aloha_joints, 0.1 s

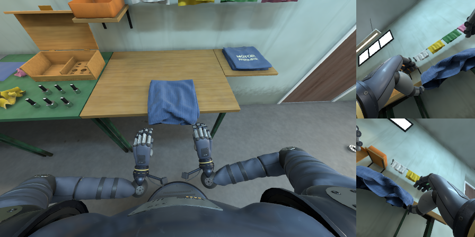R joints 36 38 -111 110 -87 -99 113, 411 -100 801, 96 12 -25, 25 3 97, 56, tips 15 11 124, 22 83 126, 4 83 125, -13 83 122, -28 86 109. L joints 25 43 -100 112 -93 -93 113, 395 116 799, 96 -11 -25, -25 4 -97, 57, tips 15 -11 124, 21 -83 125, 4 -83 125, -13 -83 122, -28 -85 109. Torso joints 616. Base. Head -3 54. Camera 123 -4 1317, 58 -3 -81, -5 -100 0
[0.440, 0.746, -1.745, 1.953, -1.631, -1.615, 1.969, 0.59, 0.015, -0.011, 0.124, 0.021, -0.083, 0.125, 0.004, -0.083, 0.125, -0.013, -0.083, 0.122, -0.028, -0.085, 0.109, 0.629, 0.671, -1.929, 1.925, -1.513, -1.720, 1.977, 0.59, 0.015, 0.011, 0.124, 0.022, 0.083, 0.126, 0.004, 0.083, 0.125, -0.013, 0.083, 0.122, -0.028, 0.086, 0.109, 0.616, 0.000, 0.000, 0.000, -0.049, 0.951]

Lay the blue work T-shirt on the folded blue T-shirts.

[0.440, 0.735, -1.740, 1.928, -1.640, -1.622, 1.981, 0.66, 0.015, -0.008, 0.124, 0.021, -0.087, 0.125, 0.004, -0.086, 0.125, -0.012, -0.087, 0.122, -0.028, -0.089, 0.109, 0.624, 0.661, -1.925, 1.897, -1.523, -1.731, 1.986, 0.66, 0.015, 0.008, 0.124, 0.021, 0.086, 0.126, 0.004, 0.086, 0.125, -0.013, 0.086, 0.122, -0.028, 0.089, 0.109, 0.616, 0.000, 0.000, 0.000, -0.048, 0.951]
